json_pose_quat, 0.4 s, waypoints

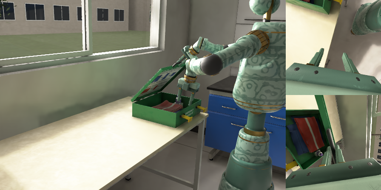R 544 -60 394, 73 -5 -68, 68 -5 73, 13. L 347 291 241, 18 0 -98, -98 0 -18, 60. Base. Camera -220 1691 684, 50 -83 -27, -85 -52 3
{"right": {"position": [0.544, -0.060, 0.394], "rotation": [0.290, 0.671, 0.626, 0.274], "gripper": 0.013}, "left": {"position": [0.347, 0.291, 0.241], "rotation": [0.062, -0.703, 0.706, -0.065], "gripper": 0.060}, "base": [0.000, 0.000, 0.000]}

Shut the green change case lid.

{"right": {"position": [0.511, -0.058, 0.360], "rotation": [0.289, 0.671, 0.626, 0.273]}, "left": {"position": [0.347, 0.290, 0.242]}}
